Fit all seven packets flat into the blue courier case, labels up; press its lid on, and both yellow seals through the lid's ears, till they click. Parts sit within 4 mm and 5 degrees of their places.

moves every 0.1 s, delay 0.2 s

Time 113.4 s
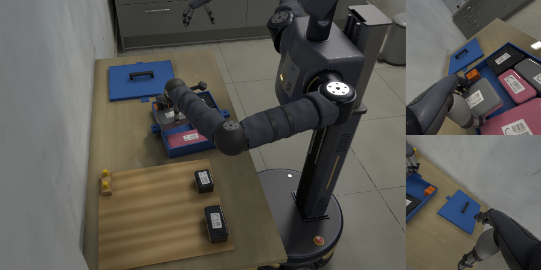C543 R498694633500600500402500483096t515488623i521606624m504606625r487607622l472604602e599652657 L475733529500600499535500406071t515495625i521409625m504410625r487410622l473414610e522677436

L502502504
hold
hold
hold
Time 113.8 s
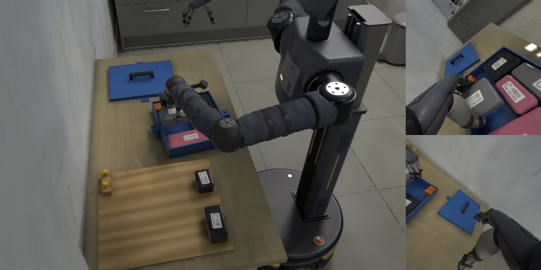C543 R498694633500600500402500483096t515488623i521606624m504606625r487607622l472604602e599652657 L476735534500600500530500405071t515495625i521409625m504410625r487410622l473414610e520679441

L500504499500501500500
L500510499500502500500
L501518499
L501523500
L500524500e501510502
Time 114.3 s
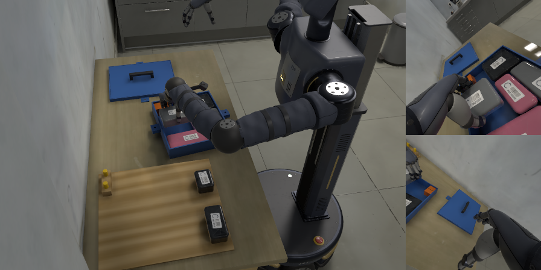C543 R499694633500600500402500483096t515488623i521606624m504606625r487607622l472604602e599652657 L476737534500600500528500404071t515495625i521409625m504410625r487410622l473414610e520680442

L500522500
L500514500
L500507500
hold
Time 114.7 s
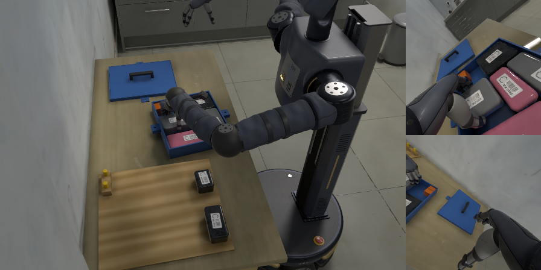C543 R498694633500600500402500483096t515488623i521606624m504606625r487607622l472604602e599652657 L476748534500600500528500404071t515495625i521409625m504410625r487410622l473414610e520686443

hold
hold
L500500499499500500500t499486500i500508501m500504500r500503500l500499500
L500499500498500499500t500501500i500500501m500501500r500501500l500501500
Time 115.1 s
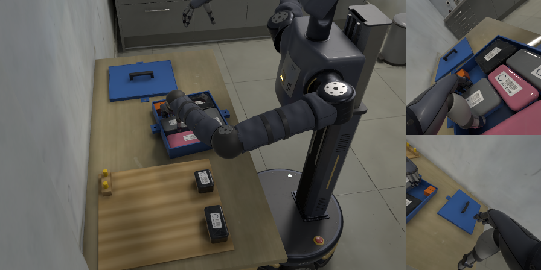C543 R499694633500600500402500483096t515488623i521606624m504606625r487607622l472604602e599652657 L476750534500600500528500404071t515495625i521409625m504410625r487410622l473414610e521687443

L500496501495500498500t500502500i500498500m500498500r500498500l500499500
L500493502492500498500t500502500i500497500m500497500r500497500l500497499
L501493500490499498500t500502500i500496499m500496500r500496500
L501494497490498497500t500502500i500498500r500496500l500496499
